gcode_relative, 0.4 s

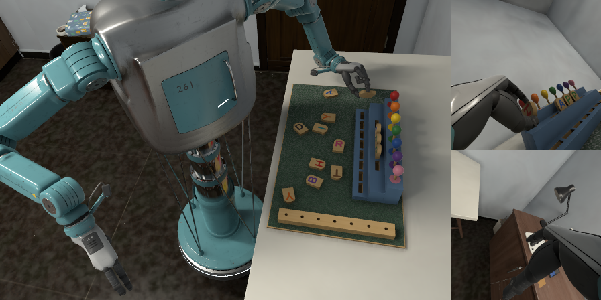R 367 -406 237, 0 0 -100, 100 0 0, 96, tips 15 -12 123, 21 106 124, 4 106 125. L 200 557 117, 85 -15 -50, -52 -22 -82, 19, tips 15 -23 124, 15 -70 125, 7 -45 64. Camera 861 -284 1086, -58 25 -77, 52 84 -12

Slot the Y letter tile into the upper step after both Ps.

T2 G91 G1 X24.6 Y-12.5 Z9.7 A-22.5 B-2.7 C21.4 S4.5
T2 M100 (thumb) 0.8 -5.2 -1.0
T2 M100 (index) 1.2 4.0 -0.9
